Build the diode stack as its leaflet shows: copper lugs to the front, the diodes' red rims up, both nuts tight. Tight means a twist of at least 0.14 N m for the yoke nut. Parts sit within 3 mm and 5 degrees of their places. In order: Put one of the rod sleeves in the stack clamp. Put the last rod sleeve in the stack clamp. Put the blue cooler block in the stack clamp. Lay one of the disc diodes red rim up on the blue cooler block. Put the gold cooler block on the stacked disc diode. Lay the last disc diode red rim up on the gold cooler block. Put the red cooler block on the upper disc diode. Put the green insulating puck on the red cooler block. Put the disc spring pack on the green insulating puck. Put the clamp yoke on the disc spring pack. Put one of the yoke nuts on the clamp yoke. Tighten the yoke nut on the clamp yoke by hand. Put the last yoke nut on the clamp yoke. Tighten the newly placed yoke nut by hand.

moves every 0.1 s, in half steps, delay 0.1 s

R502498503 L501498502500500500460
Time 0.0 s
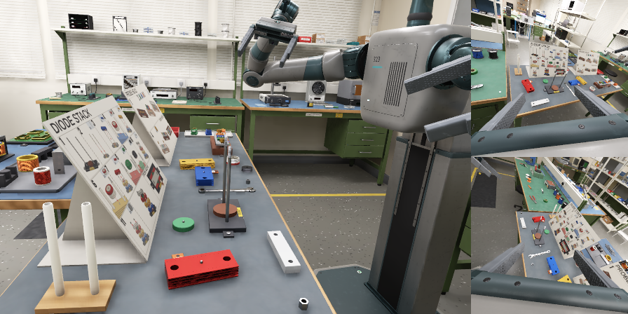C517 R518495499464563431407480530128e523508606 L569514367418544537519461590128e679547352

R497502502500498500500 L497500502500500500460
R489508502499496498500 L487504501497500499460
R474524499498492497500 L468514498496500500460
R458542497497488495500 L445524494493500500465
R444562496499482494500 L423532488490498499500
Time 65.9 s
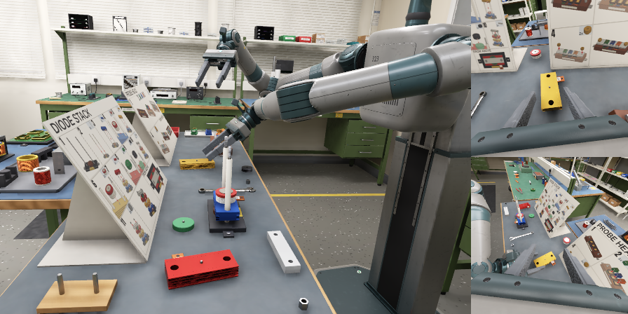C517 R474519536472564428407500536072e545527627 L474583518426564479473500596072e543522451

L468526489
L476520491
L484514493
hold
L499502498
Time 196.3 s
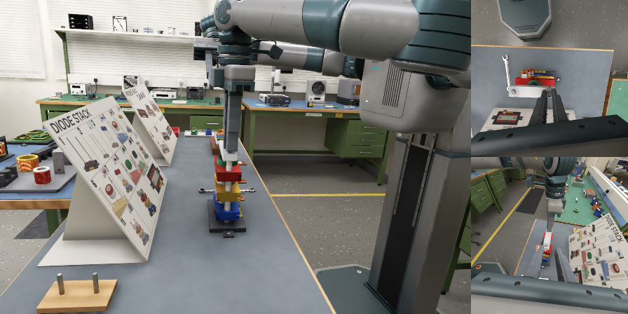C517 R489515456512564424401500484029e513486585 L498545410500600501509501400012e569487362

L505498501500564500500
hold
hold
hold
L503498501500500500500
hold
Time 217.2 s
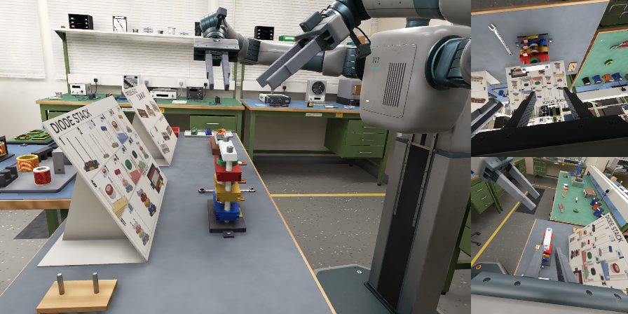C517 R489515456512564424401500484029e513486585 L515510414427567486517498402070e594478345

L509492480498514501500
L511490472500520500500
L513488467500524500500
L511486468501524502500
L511490475501518502500
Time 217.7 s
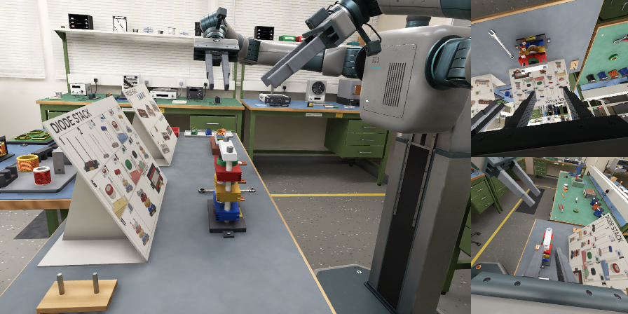C517 R489515456512564424401500484029e513486585 L516508408426567495504497400070e608480338

L507492484500512500500
L505496492500508500500
L502496499
hold
hold
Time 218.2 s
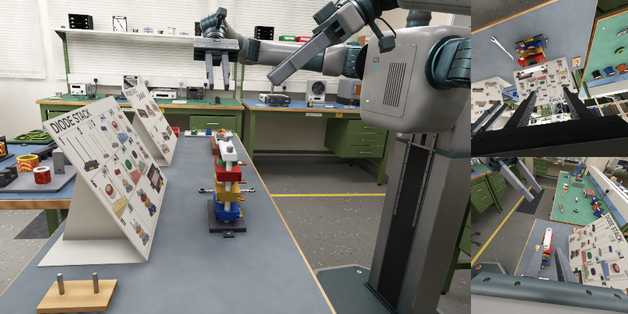C517 R489515456512564424401500484029e513486585 L517507405425567501496498400070e613482336

hold
hold
hold
hold
hold
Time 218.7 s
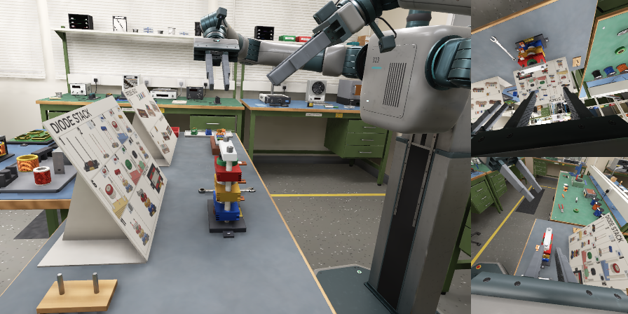C517 R489515456512564424401500484029e513486585 L517507405425567501496498400070e613482336

hold
hold
hold
hold
hold
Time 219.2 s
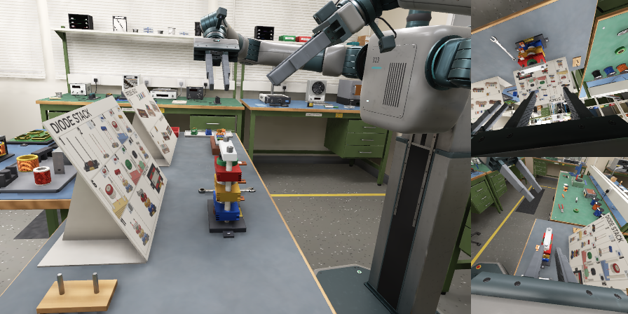C517 R489515456512564424401500484029e513486585 L517507405425567501496498400070e613482336

done
